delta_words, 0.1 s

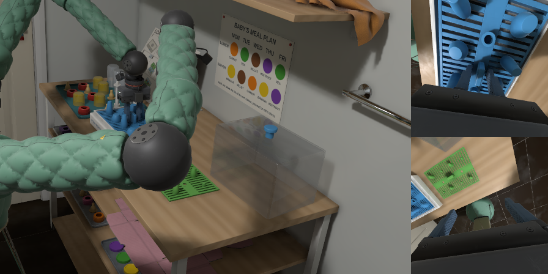R -43 485 1225, 0 100 0, 31 0 -95, 110. L -196 722 1653, 0 100 0, 84 0 54, 34. Camera 798, 4 42 90, 99 -10 0

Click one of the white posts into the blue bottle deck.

R right 0 L left 1 up 5 near 1
